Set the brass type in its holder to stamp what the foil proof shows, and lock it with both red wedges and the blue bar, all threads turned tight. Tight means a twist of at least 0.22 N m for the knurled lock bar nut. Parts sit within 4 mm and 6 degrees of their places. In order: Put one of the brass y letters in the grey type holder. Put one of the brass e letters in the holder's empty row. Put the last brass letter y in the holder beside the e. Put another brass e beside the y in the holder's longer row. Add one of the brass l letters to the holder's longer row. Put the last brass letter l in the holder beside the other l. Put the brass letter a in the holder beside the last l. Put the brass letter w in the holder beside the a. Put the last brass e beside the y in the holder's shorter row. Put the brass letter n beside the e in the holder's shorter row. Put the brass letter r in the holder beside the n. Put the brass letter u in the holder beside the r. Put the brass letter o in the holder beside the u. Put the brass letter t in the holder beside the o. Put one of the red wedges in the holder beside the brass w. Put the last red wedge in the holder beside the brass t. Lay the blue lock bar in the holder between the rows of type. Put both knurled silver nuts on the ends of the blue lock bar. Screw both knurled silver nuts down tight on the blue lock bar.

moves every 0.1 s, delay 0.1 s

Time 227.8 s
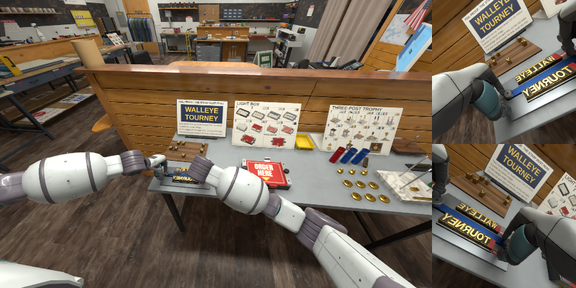C542 R485662364500600501509499600019t520532653i523588655m508554593e587631291 L430661370500600500491500400019t521467653i522411655m509446593e342571274 E507542

R523501496t501501500i499492499 L524501496i501509499
R526501498i499488498 L528500498i502513499
R521501513t501500500i499484498 L522500513i503518498
R508498530i500485498e496491513 L509498529i503518498
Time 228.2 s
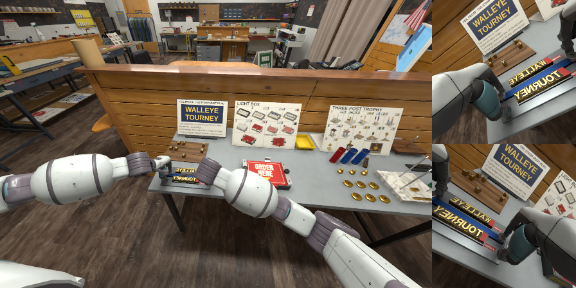C542 R492663363500600500508500600018t521533653i523588655m508554593e593631288 L437662369500600500492500400020t521468653i522410656m509446593e344574276 E507542

R492497529i500496499e487491517 L492498529i501505499
R481500515i499502500e483497511 L481503514i499497500
R477502503i499504501e481502507 L477503504i499495501
R477501499t508504501i499504501e481502506 L476502501t494496500i499496501
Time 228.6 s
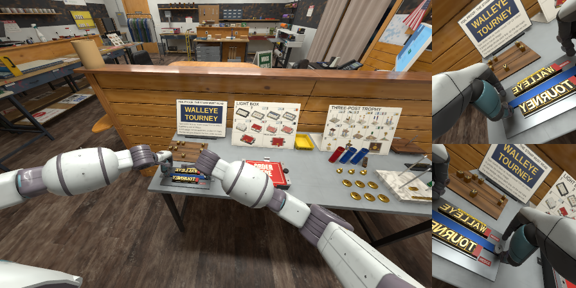C542 R490662372500600500508500600019t512527653i523581654m508554593e590629293 L435661378500600499491499400020t528473654i523419654m509446593e346576281 E507542

R482502483t512508501e489506497 L482501485t492492499
R492503469t511510500i500501500e501510488 L492502469t494491498
R506503472t504505499e511508486 L506502471t499498499
R517499487t499500500e516502491 L517499486t501501500
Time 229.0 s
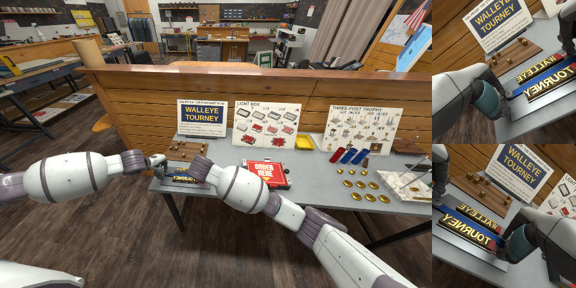C542 R485662364500600500508500600016t524533654i523585655m508554593e587631291 L430662370500600500491500400016t520466653i522414655m509446593e343572274 E507542

R524499496e519498493 L525498495
R528501499t497498500i499490498e519498493 L529499498i501510498
R522501514i499485498e510495501 L524500514i502516498
R508499530i500486498e496492512 L511499530i503518497
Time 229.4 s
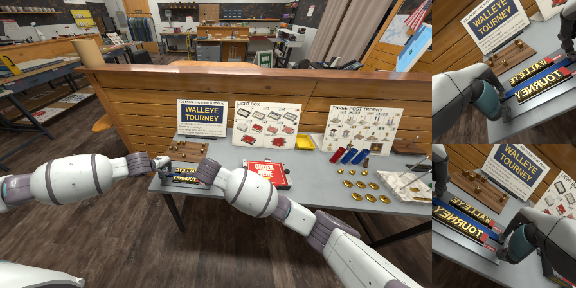C542 R493662363500600500508500600018t522533653i523588655m508554593e594631288 L437661369500600500492500400020t521468653i522408656m509446593e344574276 E507542

R492497528i500496499e486492515 L493498528i501507499
R481501513i500502500 L481502513i500499500
R477501503 L476502504i499496501
R477501499t509503500 L476502501i499496501
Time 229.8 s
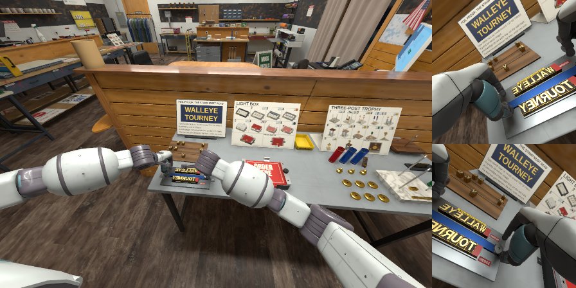C542 R490662372500600500508500600019t512528653i523582654m508554593e590628293 L435661378500600499491500400019t528472654i523419654m509446593e346576281 E507542

R482501484t512507500 L481502485t492493499
R491503469t512510500e502509489 L492503469t494492498
R505502472t504505500 L506502472t499498500
R517499486t499500500 L518498487t501500500
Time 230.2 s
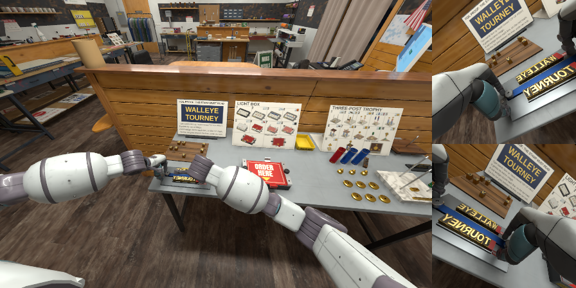C542 R485662363500600500508500600015t524533653i523584655m508554593e587631291 L430662370500600500491500400016t520467653i522415655m509446593e343572274 E507542

R525500496i499497500 L525499495e507507511
R529501500i497492499 L529499497t501501500i501510498
R523501515i498486498 L523499513i502516498
R509500529i500486498 L511499529i503518497
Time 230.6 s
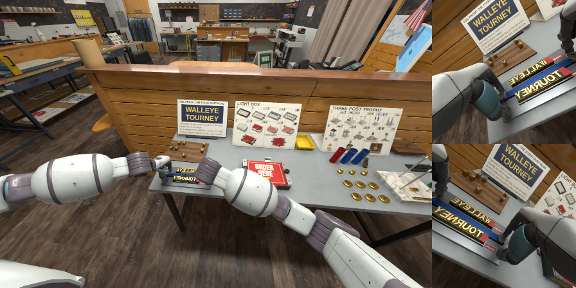C542 R493663363500600500508500600018t522533653i522588655m508554593e594631288 L437662369500600500492500400020t521467653i522408655m509446593e344574276 E507542

R492497528t499500500i500496499e487493517 L493498529i501507499
R481500514i499501500 L481502514i500498500
R477502504i499503500 L476503504i499496501
R477501499t508503500 L476502501t494496500i499496501
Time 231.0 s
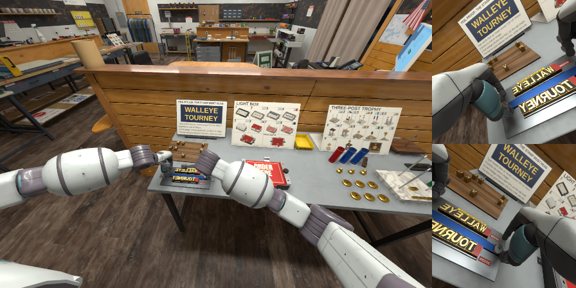C542 R490662372500600500508500600019t512528653i523582654m508554593e590628293 L435661378500600499491499400020t528472654i523419654m509446593e346576281 E507542

R482501483t512507500 L482502485t492493499
R491502469500501500500t513511500e502508489 L492502469t495492499
R505502472t504505500 L506502471t499498499
R517499487t499500500 L517498487t501500500
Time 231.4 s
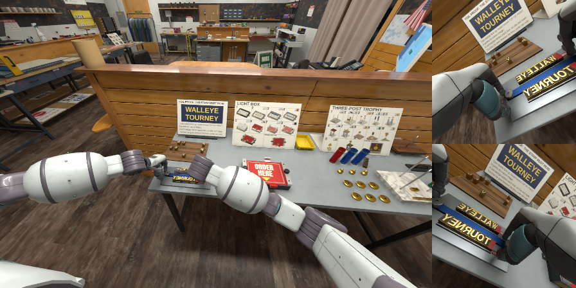C542 R485662364500600500509500600016t524533653i523585655m508554593e587631291 L430662370500600500491500400017t520467653i522415655m509446593e343572274 E507542

R525501495i500496500 L525500494
R528501498i499490499 L529500497i501510499e509509514
R521501513i500485498 L524500513i502516498
R508499530i500486498e497491513 L510499530i503518498
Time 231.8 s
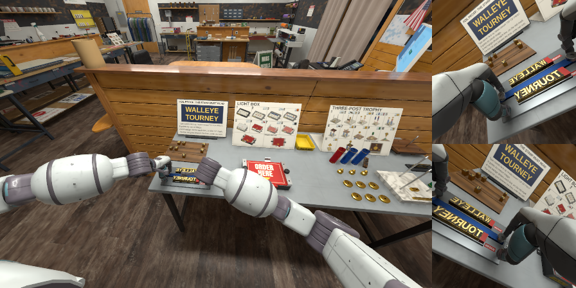C542 R493663363500600500509500600018t522533653i522588655m508554593e593631288 L437662369500600500492500400020t521467653i522408656m509446593e344574276 E507542

R492498529i500496499 L492499529i501506499
R481501514i500502500 L481502514i500498500
R477501503 L477502504
R477501499t509504501 L476502500i499496500
